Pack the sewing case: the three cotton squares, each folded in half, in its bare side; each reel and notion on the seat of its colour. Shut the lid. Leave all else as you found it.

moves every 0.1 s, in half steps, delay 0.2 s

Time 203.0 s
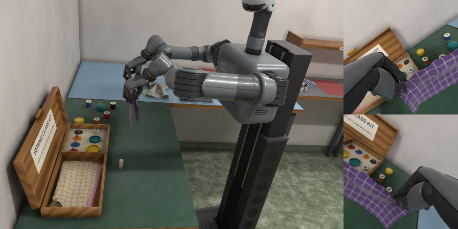C529 R468653593501600491401500488000t515543623i524553626m506557622r486543556e563623655 L474653547499600510599500512000t517459622i524445624m506448623r486458556e524590458

R495498434502500501500 L495498434
R495500434 L496500432e526488449
R498500433e442478491 L499500432e531490448
R500500430e440480487 L500500430e532496447
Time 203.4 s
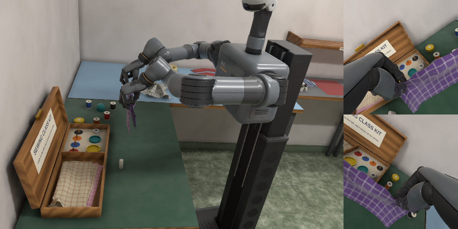C529 R467653579501600492401500488000t515543623i524553626m506557622r486543556e550619654 L472653532499600509599500512000t517459622i524445624m506448623r486458556e530589446

R501500426 L501500426t500493498m500503499e536496445
R500500423 L502500424t501491497i499506498m500504499e540494447
R502500424 L502500424t500494498i500505498m500502499
R502500424 L504502425
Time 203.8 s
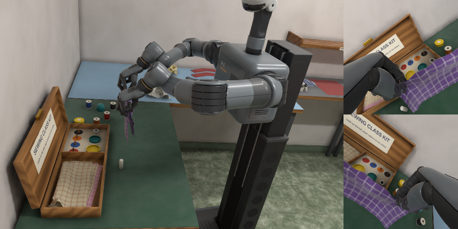C529 R467653563501600492401500488000t515543623i524553626m506557622r486543556e536618649 L473653517499600509599500512000t517459623i524445624m506448624r486458556e537588434

R502502427 L504502428m500502499
R503502432 L505500434t500493498m500503499
R504502438 L504500438t500494498m500502499e541492466
R505500446 L504500448e535490474
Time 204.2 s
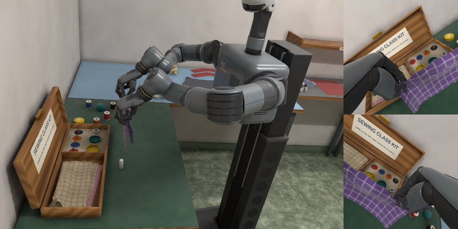C529 R467654548501600492401500488000t515543623i524553626m506557622r486543556e523625639 L473654501499600509599500512000t517459623i524445624m506448624r486458556e547587424

R504500458 L504502458e529490482
R504502471 L503500470e521494488
R502500481 L502498481e513500492
hold
